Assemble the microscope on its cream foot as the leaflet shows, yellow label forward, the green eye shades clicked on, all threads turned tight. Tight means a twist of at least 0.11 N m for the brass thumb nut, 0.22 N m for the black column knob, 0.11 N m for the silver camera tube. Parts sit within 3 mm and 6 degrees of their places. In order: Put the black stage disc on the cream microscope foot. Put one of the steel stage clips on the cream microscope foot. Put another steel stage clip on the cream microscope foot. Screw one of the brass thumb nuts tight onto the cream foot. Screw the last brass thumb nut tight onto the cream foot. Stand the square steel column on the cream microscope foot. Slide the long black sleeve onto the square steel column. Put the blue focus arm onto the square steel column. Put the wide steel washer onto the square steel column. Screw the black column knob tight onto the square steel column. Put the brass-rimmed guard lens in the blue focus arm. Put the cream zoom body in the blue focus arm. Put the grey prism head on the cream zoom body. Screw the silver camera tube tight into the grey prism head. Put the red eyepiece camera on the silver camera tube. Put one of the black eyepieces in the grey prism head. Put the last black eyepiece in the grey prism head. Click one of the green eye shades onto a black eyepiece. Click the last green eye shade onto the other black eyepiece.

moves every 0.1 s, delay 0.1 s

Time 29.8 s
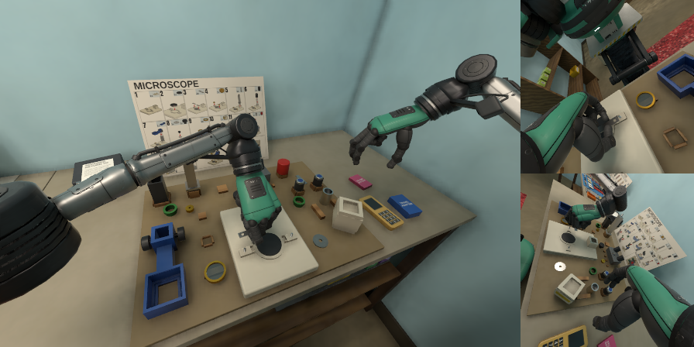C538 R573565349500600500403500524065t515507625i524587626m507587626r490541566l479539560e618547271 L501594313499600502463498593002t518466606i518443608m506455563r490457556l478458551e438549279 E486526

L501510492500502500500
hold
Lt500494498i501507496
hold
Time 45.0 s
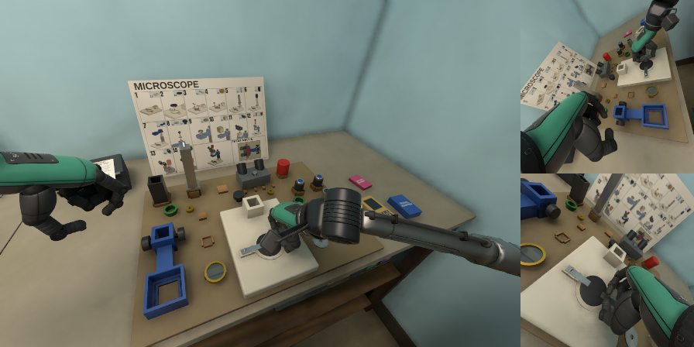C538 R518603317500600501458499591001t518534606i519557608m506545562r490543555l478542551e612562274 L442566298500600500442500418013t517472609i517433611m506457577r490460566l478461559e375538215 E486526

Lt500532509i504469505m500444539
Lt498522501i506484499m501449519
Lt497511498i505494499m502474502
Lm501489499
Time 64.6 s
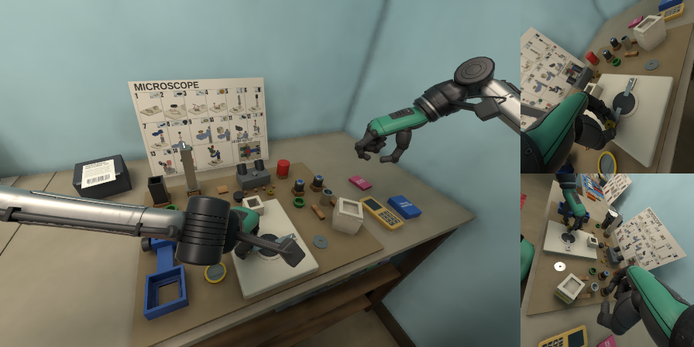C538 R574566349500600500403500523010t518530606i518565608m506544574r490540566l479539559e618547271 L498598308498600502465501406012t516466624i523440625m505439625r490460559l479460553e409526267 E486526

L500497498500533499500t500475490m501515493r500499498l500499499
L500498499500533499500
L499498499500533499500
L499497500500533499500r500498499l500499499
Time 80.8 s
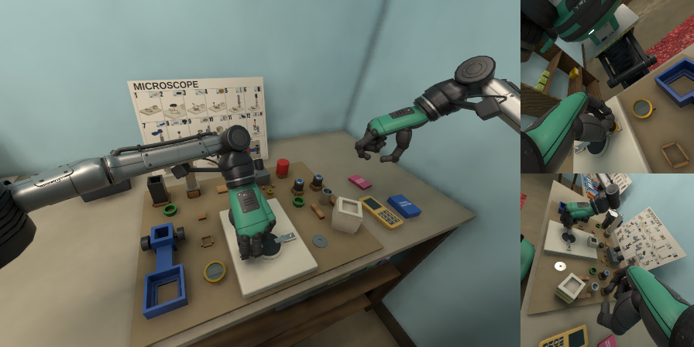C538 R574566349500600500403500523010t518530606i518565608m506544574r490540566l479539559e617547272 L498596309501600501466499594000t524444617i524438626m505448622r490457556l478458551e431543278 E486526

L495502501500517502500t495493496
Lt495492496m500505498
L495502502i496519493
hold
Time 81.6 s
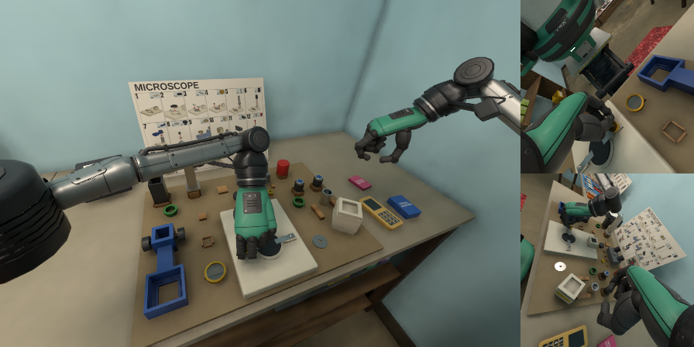C538 R574566349500600500403500523010t518530606i518565608m506544574r490540566l479539559e618547272 L499596309501600500492500600000t523444618i524439626m505452621r490457556l478458551e438543280 E486526

L500500499500500500500
hold
Li497519493
Lt496491494
L500500499500500500500t496492494i497518494
hold
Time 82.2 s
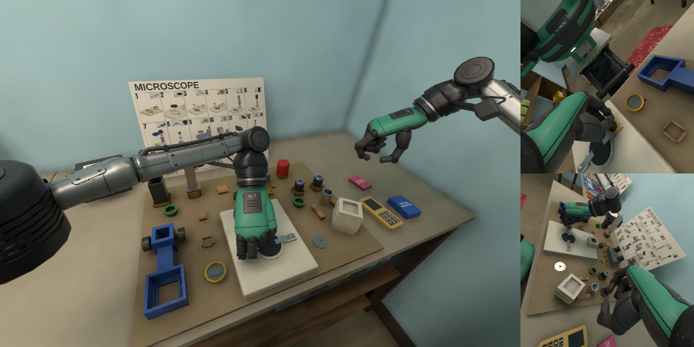C538 R574566349500600500403500523010t518530606i518565608m506544574r490540566l479539559e618547272 L499596308501600500492500600000t523445618i524439626m505454620r490457556l478458551e438543280 E486526

Lt496492494i498516494
Lt496492494
Lt496492494i498515495
L499500500t496495495i498513496m500499500r500500501l500500501
L496502502501499502500t494507501i499504499m501492503r500501502l500500502
L495503503t493523505i501493501m501483505r500502506l501503505
L495503502501498502500t495527505i501488501m501482505r500503506l501503507
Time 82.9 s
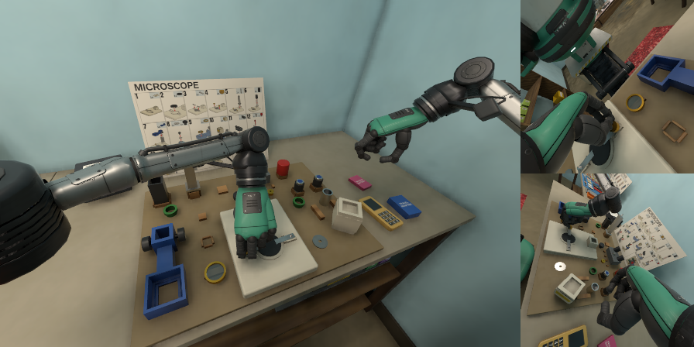C538 R574566349500600500403500523010t518530606i518565608m506544574r490540566l479539559e618547272 L498596309501600500492500600000t520448616i523441626m505453620r490458557l478458552e438543280 E486526

L495503500500494501500t496527506m501480506r500501507
L496503500500485500500t497525507i500496500m501485504l500500504
L497503502501472500500t499526508i500501500m500496501r500500502
L497503503501458501500t501526508i500502499m500501500r500500501e463503491
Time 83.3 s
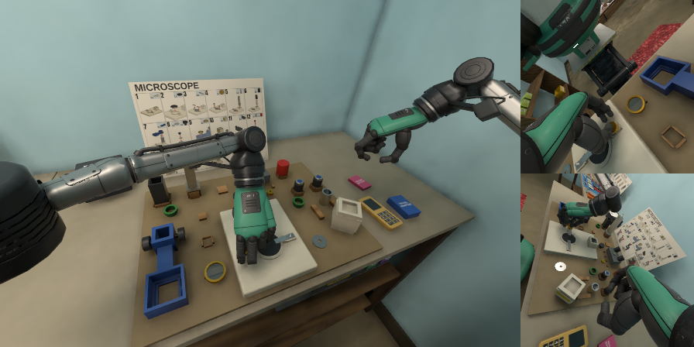C537 R574566350500600500403500523010t518530606i518565608m506544574r490540566l479539559e618547272 L498596309500600501482499598014t514459617i524430627m506432626r490460565l478461559e435544280 E486526

L496504503500449500500t502527508i500502499m500503499
L495505503500445500500t503526507e451500481
L494506502500444500500t504526507e452496477
L494506501499444500500t505527506i500501499e457491476
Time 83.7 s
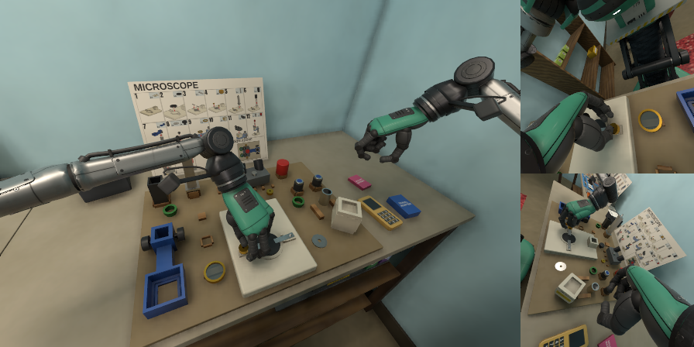C538 R573566349500600500403500523010t518530606i518565608m506544574r490540566l479539559e617547272 L498596309499600502425498566013t513461620i524432626m506433625r490460566l478461560e418543274 E486526

L494506499499447499500t506529506e463487477
L494506498499453499500t507530505e473480481
L494507497499457499500t508531505e482472485
L495507496499460500500t508531505
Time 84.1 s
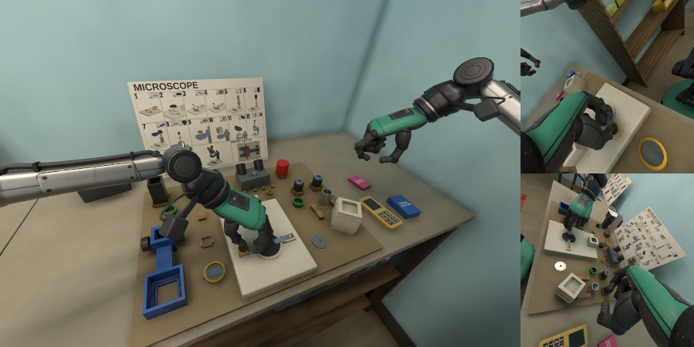C538 R573566349500600500403500523010t518530606i518565608m506544574r490540566l479539559e617547272 L499595309499600502400499496014t513462622i524433625m506433625r490460566l478461560e404536266 E486526

L499504496500462499500t501509501
L502499496500464500500t496488499e498496498
L502500496499460500500t495483498e498521502
L501500499500454500500e505524508
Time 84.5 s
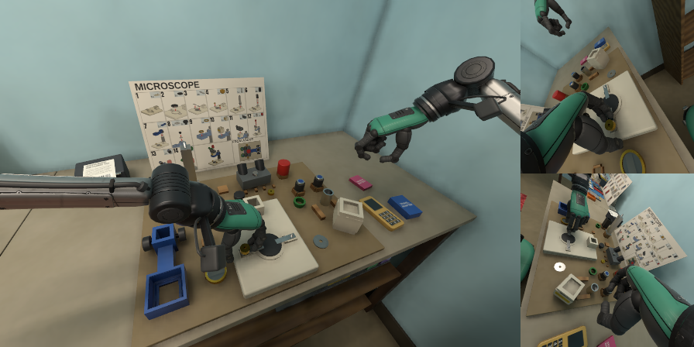C538 R574566349500600500403500523010t518530606i518565608m506544574r490540566l479539559e618547272 L498597308498600501417499444037t518485626i524433625m506433625r490460566l478461560e402527263 E486526

L501499501501455500500
L501499500501463500500
L501500499500475500500
hold
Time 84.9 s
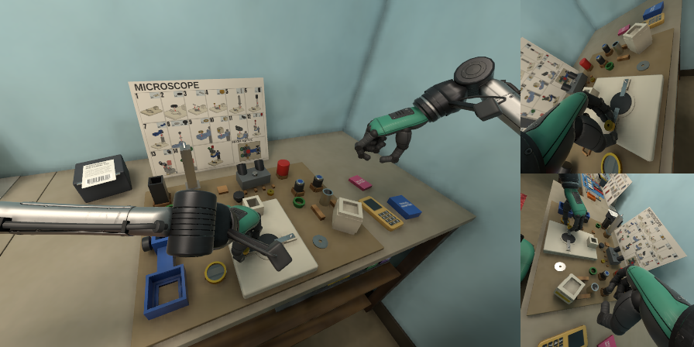C538 R574566349500600500403500523010t518530606i518565608m506544574r490540566l479539559e618547272 L498597308499600501464501407026t515474625i524433625m506433625r490460566l478461560e406534267 E486526

L500500499500497501500
hold
hold
L500500499500501500500t500495500i499505500m500505500
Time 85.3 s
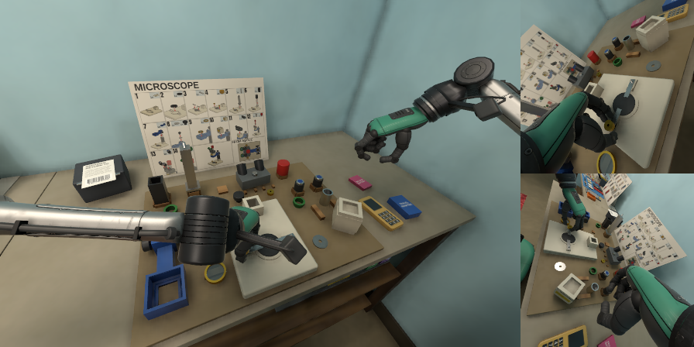C538 R574566349500600500403500523010t518530606i518565608m506544574r490540566l479539559e618547272 L498597308499600502474501403026t515474625i524433625m506433625r490460566l478461560e408535268 E486526

hold
L500500499500502500500t500495500i500505500m500505500
L500500499500503500500t500495500i500505500m500499500
L500500498500507500500t499495500i500505500
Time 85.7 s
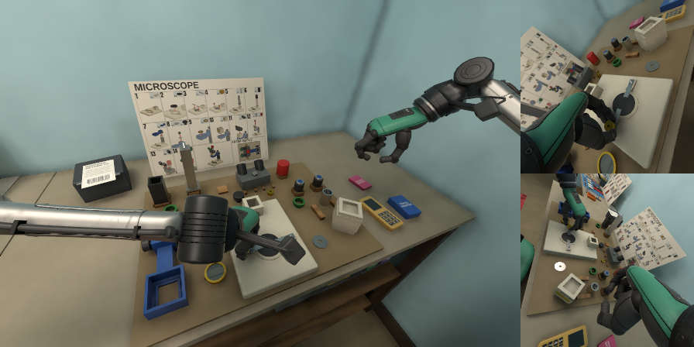C538 R574566349500600500403500523010t518530606i518565608m506544574r490540566l479539559e618547271 L498597308499600502472501404016t516468625i524439625m506436626r490460566l478461560e408535268 E486526

L499500498500514500500t499500500e492497494
L499500499500523500500t501490496i499505498m500508497r500500499l501500499
L499500500500529500500t502482493i498508496m499513495r500500497l501500497
L499499500501532500500t503473488i498512495m499517493
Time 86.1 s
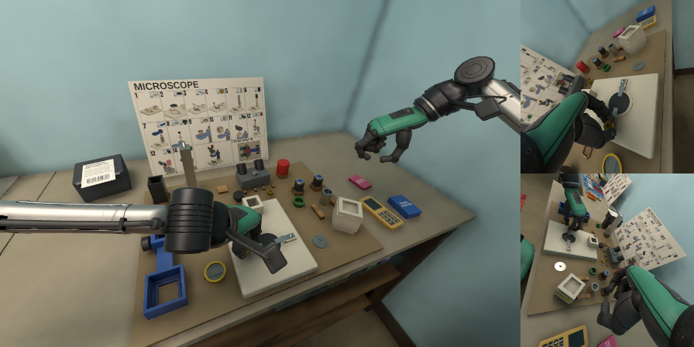C538 R574566349500600500403500523010t518530606i518565608m506544574r490540566l479539559e618547272 L498597308499600501454500411013t516466624i524442626m506435625r490460566l479461560e405534266 E486526

L499499499501534500500t500474489m499515494r500500497l501500497e491495492
L499499500500534499500m500514494r500500497
L499499500500533499500t495478491m500515494l500500498
L497498503501533499500t493482492i498505498m500516493r500500497l500500498
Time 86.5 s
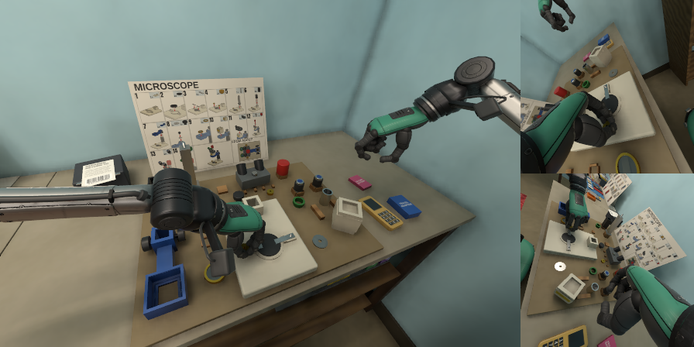C538 R574566349500600500403500523010t518530606i518565608m506544574r490540566l479539559e617547272 L498598308498600501415499448002t522459622i523447623m505438625r490460561l479461556e401533263 E486526

L497499503500534500500t497480491i498507497m500514494l500500498
L498499503500534500500t496480491i498508497r500499497l500499498
L498500503500533500500
L498500502500533500500i498511496m500513495l500499498e515515511
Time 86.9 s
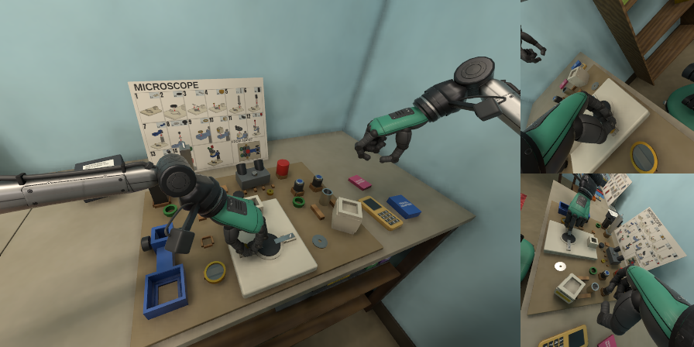C538 R574566349500600500403500523010t518530606i518565608m506544574r490540566l479539559e618547272 L498597308499600501401499488000t526450619i523445624m505440625r490460559l479460553e402538264 E486526

L497500502501534500500r500499499
L497500502501534500500i498513495m500512495l500499499
L497500503500533500500i498514494m500511494r499499499l500499499e526507515
L497500503500533500500t492489495i498515494m500511495r499499499
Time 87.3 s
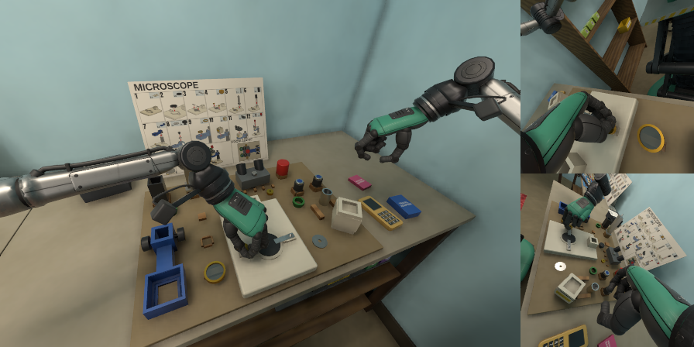C538 R574566349500600500403500523010t518530606i518565608m506544574r490540566l479539559e617547272 L498597308499600502409499542000t527448618i523442626m505444624r490459557l478459551e409544270 E486526

L497500503500534500500r500499499
L496501502500534501500i497517494r500499499
L496501502500533501500e532497513
L496501502500533501500e531495511
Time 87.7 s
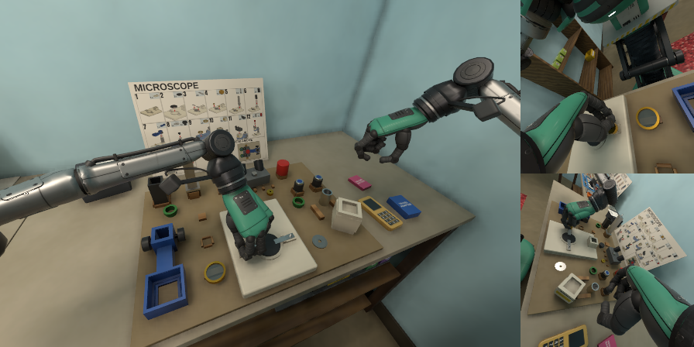C538 R574566349500600500403500523010t518530606i518565608m506544574r490540566l479539559e617547272 L498597309500600501435499576000t527446618i525440626m505447623r490458556l478458551e421546275 E486526

L495501502501533501500t492491496i496519493e531496509
L495501503501532501500e529498507
L495501503500528501500m500506496e526497505
L496502503500517501500t494491495i495521492
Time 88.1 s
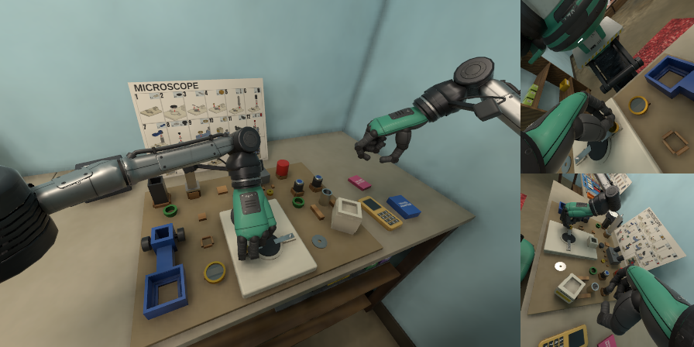C538 R574566349500600500403500523010t518530606i518565608m506544574r490540566l479539559e617547272 L498597309500600501482499598000t525444618i525439627m505450622r490457556l478458551e434544279 E486526

hold
hold
hold
L496500502t495492496r500499500
L496498502t493501500i499514495m501499500r500501502l500501501
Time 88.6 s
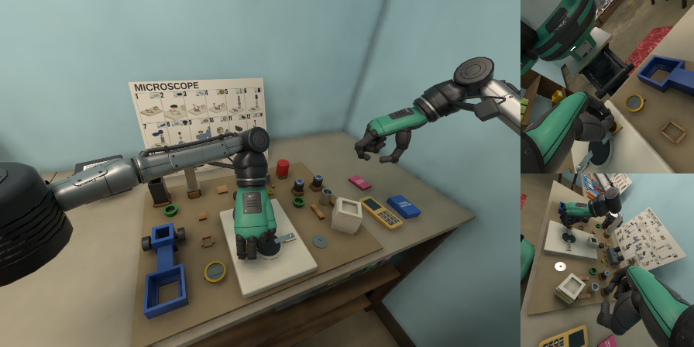C538 R574566349500600500403500523010t518530606i518565608m506544574r490540566l479539559e617547272 L498597309500600500492500600000t524444618i522439627m505451621r490457556l478458551e438544280 E486526

L496497502t492518505i501501498m501488503r500501504l501501503
L496495502501499500500t491530507i501492499m501480504r500502508l501502507
L496495501t492530506i501491499m501481503r500501505l501501504
L497496499500499500500t495527504i500492500m501487502
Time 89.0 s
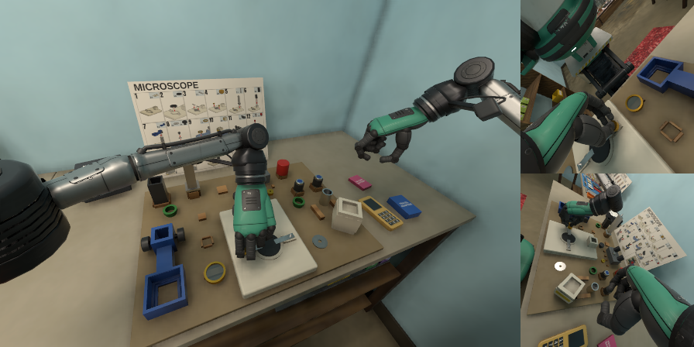C538 R574566349500600500403500523010t518530606i518565608m506544574r490540566l479539559e617547271 L497595309500600501491499600012t517462622i523435626m506436625r490459562l479460556e438543280 E486526

L499496499500499501500t498512501m500496500r500500502l500500502
L501496499500497501500t500502500i500499500
L501498499500488500500t501497500m500501500r500500502
L500499498500476500500r500500502l500500501
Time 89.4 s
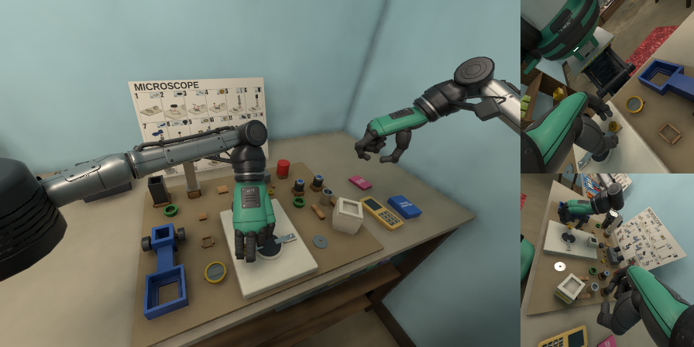C538 R574566349500600500403500523010t518530606i518565608m506544574r490540566l479539559e618547271 L497594309499600501487499599035t514479625i523430625m506429625r490459564l478460558e437542279 E486526

L499499499500463500500e468502492
L499499499501453500500
L500499498501448499500e452500482
L500499498500447499500
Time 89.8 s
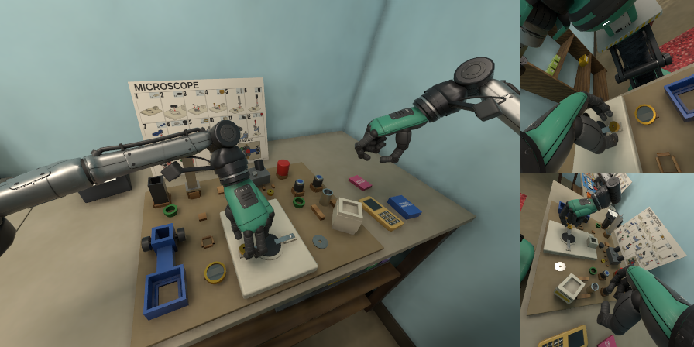C538 R574566349500600500403500523010t518530606i518565608m506544574r490540566l479539559e618547271 L497594309498600502443498582033t515477625i524430625m506430625r490459566l478460559e425543276 E486526

L500499498500447499500e457493477
L500500498500447499500
L500499498500451499500e470482480
L501499498501454499500e481471485
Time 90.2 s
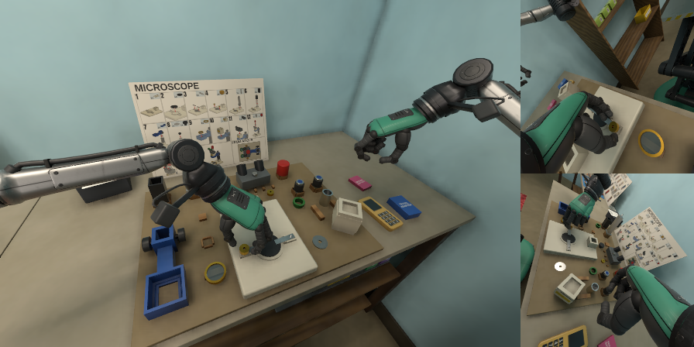C538 R574566349500600500403500523010t518530606i518565608m506544574r490540566l479539559e618547272 L498594309498600501400498510032t515477625i524430625m506430625r490459566l478460559e407541268 E486526

L502499498501457499500
L502498498501460499500
L501499497500463499500e500484497
L501500498500466499500e501502501
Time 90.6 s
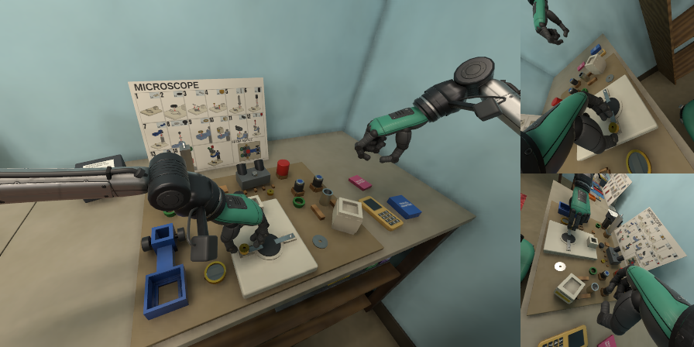C538 R574566349500600500403500523010t518530606i518565608m506544574r490540566l479539559e618547272 L498594308498600501410499457032t515477625i524430625m506430625r490459566l478460559e401528263 E486526

L500500499500470500500
L500499499500481500500
L501499499
hold
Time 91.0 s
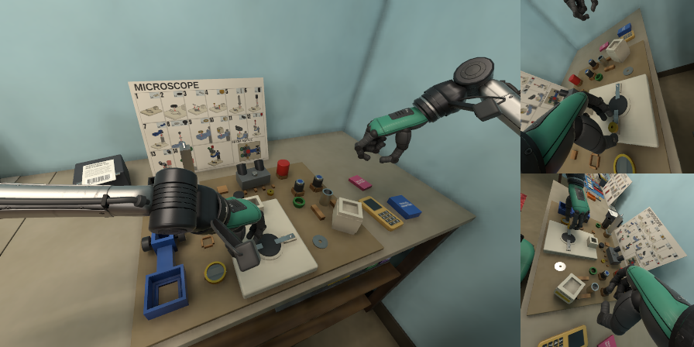C538 R574566349500600500403500523010t518530606i518565608m506544574r490540566l479539559e618547271 L498594308499600501435501424032t515477625i524430625m506430625r490459566l478460559e402528263 E486526

L500500499500500500500
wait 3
L499503500t500499500i500501500m500501500
L499505500500501501500t501491498i500504499m500504499r500500499
L499507500t500497500i500502500m500503500r500501500
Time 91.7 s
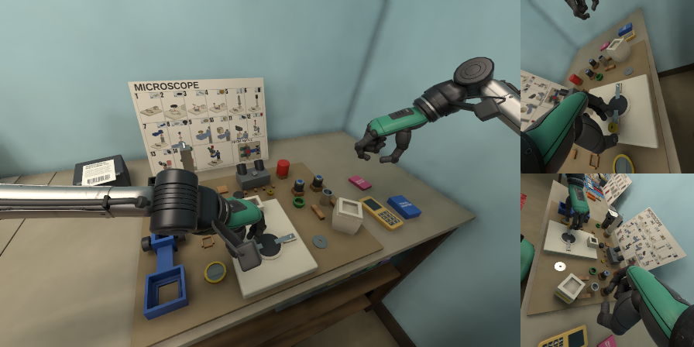C538 R574566349500600500403500523010t518530606i518565608m506544574r490540566l479539559e618547272 L498594308499600501435500424032t515477625i524430625m506430625r490459566l478460559e402529263 E486526

L500507499t500493499i500503500m500503499
L500506499t501485495i499507498m500507497r500500497l501500498
L500503499500501500500t500499500i500503500m500503500r500499500l501501501
Lt500505501i500502501m500502501r500500501
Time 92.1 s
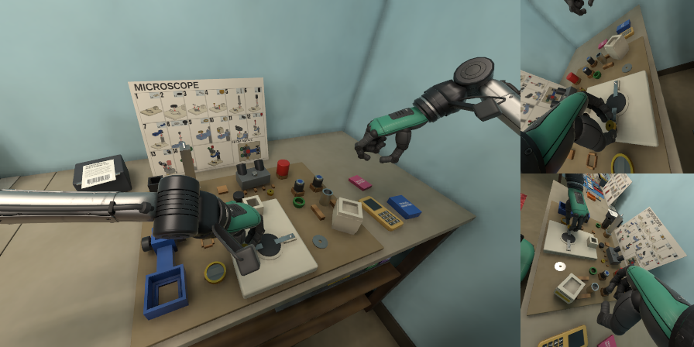C538 R574566349500600500403500523010t518530606i518565608m506544574r490540566l479539559e618547272 L498597308498600501435500424018t515468623i523435625m506435624r490460565l479460559e402530264 E486526

Lt500499500i500499500m500500501l500500501
Lt501486496i499505498m500505498r500500498l500499498
L500500499500501500500t502475491i499509496m499509495r500500497l500500497
Lt502480493i499508498m499508496r500500497l501500497
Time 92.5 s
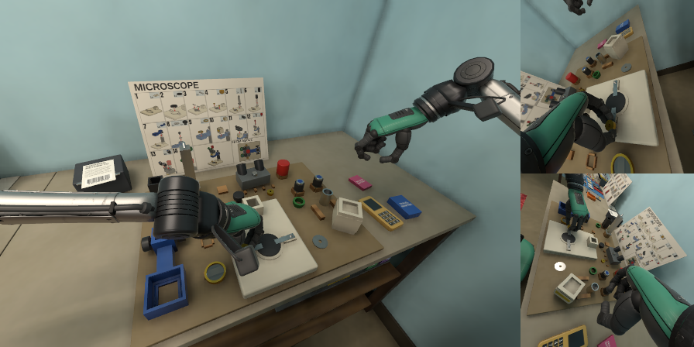C538 R574566349500600500403500523010t518530606i518565608m506544574r490540566l479539559e618547271 L498597309498600501434500425018t515469623i523437625m506436625r490460566l479461559e402530264 E486526

L501499499500502500500t503479492i499508498m500509496r500500497
L501499500501506500500t503477490i498510497m500511496r500500497l501499498
L501499500501512499500r500500497l500500498
L500499499500520500500t503474489i498512496m500513495r500500497l500500498
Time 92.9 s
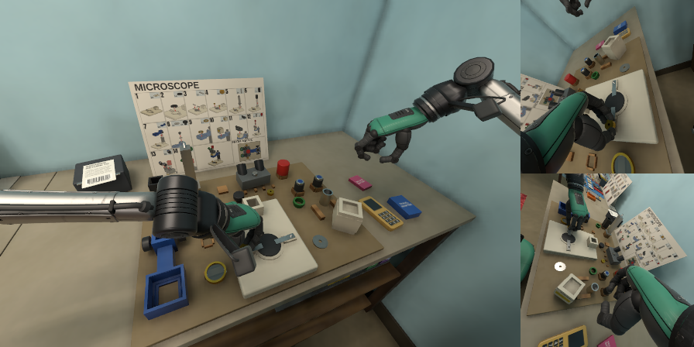C538 R574566349500600500403500523010t518530606i518565608m506544574r490540566l479539559e618547272 L497598308498600501431500428013t516466623i523439624m506438624r490460561l479460556e402530263 E486526

L500499500500526500500t502474489m500512495l500500498
L501500499500528500500r500499498l500499498
L501500499500527499500t498475490l500499498
L501500498500525499500
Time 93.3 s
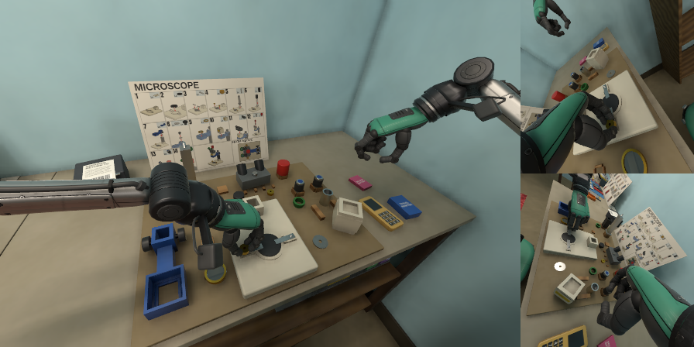C538 R574566349500600500403500523010t518530606i518565608m506544574r490540566l479539559e618547271 L497597309498600501411499455012t520465623i523438625m505439624r491460558l479460553e401532262 E486526

L501500498500523500500t495476489i499514495r499499499l500499499
L501500498500521500500
L501500498500519500500t493476490r500499499e507509506
L501500497500514500500
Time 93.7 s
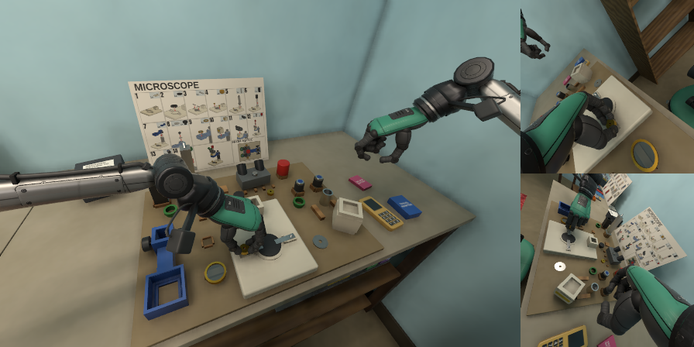C538 R574566349500600500403500523010t518530606i518565608m506544574r490540566l479539559e618547271 L497597309499600502401499487011t522464623i524438625m505440624r490459557l478459551e402537264 E486526

L501499497499509500500t491476490m501509496r500499499
L501499497499507500500
L501500497500507501500t490476489r499499499
L501500497500507501500
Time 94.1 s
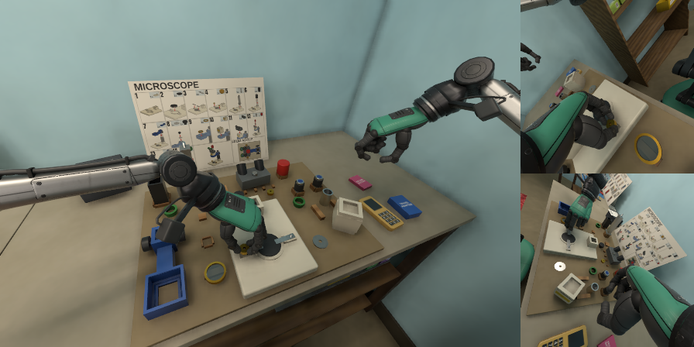C538 R574566349500600500403500523010t518530606i518565608m506544574r490540566l479539559e618547271 L497597309500600501400500502011t522464623i524438625m505440624r490458556l478459551e404539265 E486526

L500499498500498500500t489476489
hold
Lt488476489
L501500499500501500500
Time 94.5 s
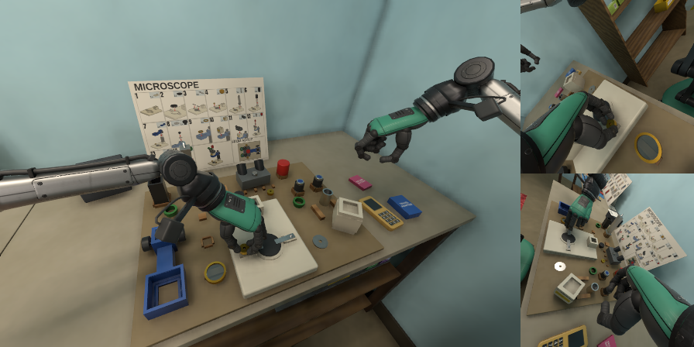C538 R574566349500600500403500523010t518530606i518565608m506544574r490540566l479539559e618547271 L497597309499600502400499502011t521464623i524438625m505440625r490457556l478459551e404539265 E486526

hold
Ri500500501 Lt488476489
Rt500496506i499506508m499500507
Rt500483515i500519516m499506525
Rt501469517i503531515m498530545
Rt498467509i505529506m502555541
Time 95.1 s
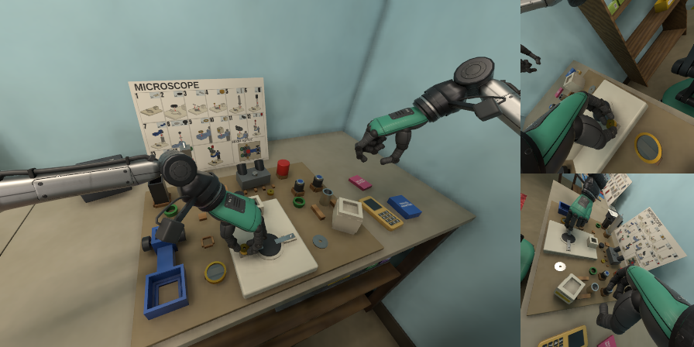C538 R574566349500600500403500523021t518523614i517575619m504543585r490540566l479539559e618547272 L497597309500600502400500502012t519465624i524438625m505440624r490457556l478459551e404539265 E486526

Rt498476501i503515500m502556523 Lt489475488
Rt497489498i503507498m500533504
Rt499496499i502503500m500513500
Ri501501500m500505500
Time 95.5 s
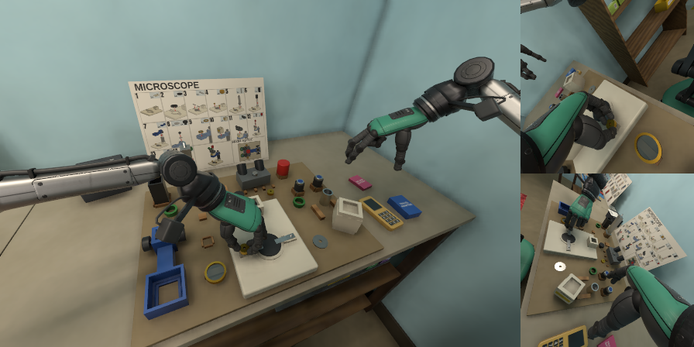C538 R574566349500600500403500523096t516489623i523605624m507602626r490540566l479539559e618547272 L497597309500600502400500502012t517465624i524438625m505440624r490457556l478459551e404540265 E486526

Rm500502500
hold
hold
R499496499t500508501i500496501m500496500 L501499499t495484494i498509497m500506497
